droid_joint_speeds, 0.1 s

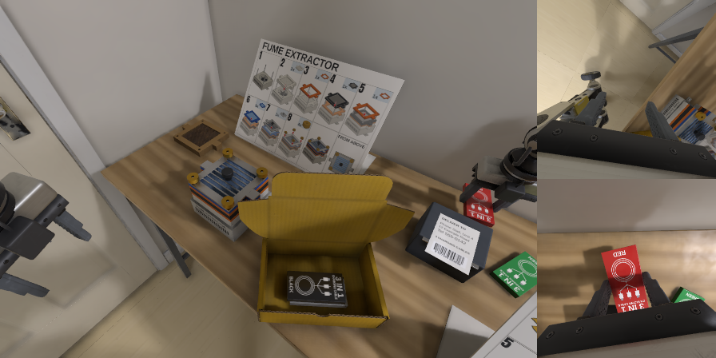R joints 89 68 -118 75 -89 54 -143, 464 -509 64, 15 -8 -98, -48 -88 0, 54. L joints 120 82 -122 143 -95 83 -49, 288 276 203, 11 0 -99, 93 -34 10, 69. Torso joints 460. Base. Head -2 47. Camera 120 -3 532, 68 -3 -73, -4 -100 0

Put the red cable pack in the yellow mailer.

[0.65, 0.47, 0.21, 0.63, -0.26, 0.80, 0.13, 0.53, 0.01, 0.03, 0.01, 0.02, 0.00, 0.02, -0.01, 0.37, -0.001, 0.000, 0.000, 0.00, 0.00, 0.00]
